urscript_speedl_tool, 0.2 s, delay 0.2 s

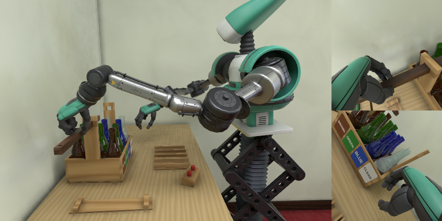R -115 324 1093, -28 95 12, -87 -20 -45, 29, tips 15 25 125, 24 69 126, 6 69 125, -10 40 66, -22 39 60. L -282 211 665, -1 95 32, 100 1 1, 14, tips 15 -31 124, 24 -61 125, 6 -61 126, -10 -43 56, -22 -42 51. Base. Camera 1238, 0 21 98, 100 1 0

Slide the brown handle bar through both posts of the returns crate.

speedl(in_tool([0.000, 0.000, 0.000, 0.00, 0.00, 0.00]), a=5) # right
rq_move(177) # right
set_thumb([0.000, 0.000, 0.000]) # right
set_index([0.000, 0.000, 0.000]) # right
set_middle([0.000, 0.000, 0.000]) # right
set_ring([0.000, 0.000, 0.000]) # right
set_little([0.000, 0.000, 0.000]) # right
speedl(in_tool([0.114, -0.002, 0.042, 0.00, 0.00, 0.00]), a=5) # left
rq_move(255) # left
set_thumb([0.000, 0.000, 0.000]) # left
set_index([0.000, 0.000, 0.000]) # left
set_middle([0.000, 0.000, 0.000]) # left
set_ring([0.000, 0.000, 0.000]) # left
set_little([0.000, 0.000, 0.000]) # left
set_base([0.000, 0.000, 0.00])
